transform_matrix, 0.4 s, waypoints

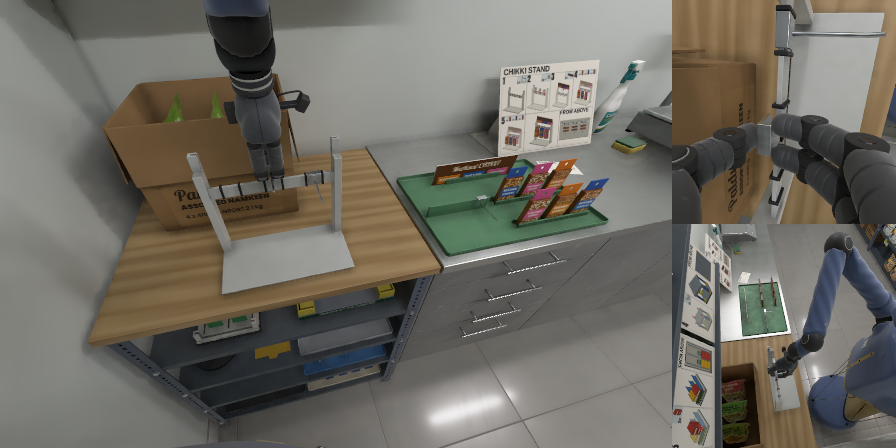R 551 303 235, 20 14 -97, -82 -52 -24, 9, tips 0 -32 177, 15 -1 171, -15 -1 171. Base. Camera 133 25 552, 68 22 -70, 31 -95 0
matrix: 0.533 -0.822 0.200 0.551 -0.846 -0.516 0.137 0.303 -0.009 -0.242 -0.970 0.235; gripper: 0.009; thumb: 0.000 -0.032 0.177; index: 0.015 -0.001 0.171; middle: -0.015 -0.001 0.171
base: 0.000 0.000 0.000

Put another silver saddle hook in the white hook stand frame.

matrix: 0.532 -0.828 0.177 0.552 -0.845 -0.510 0.160 0.300 -0.042 -0.234 -0.971 0.225; gripper: 0.000; thumb: 0.000 -0.028 0.176; index: 0.015 -0.005 0.169; middle: -0.015 -0.003 0.170
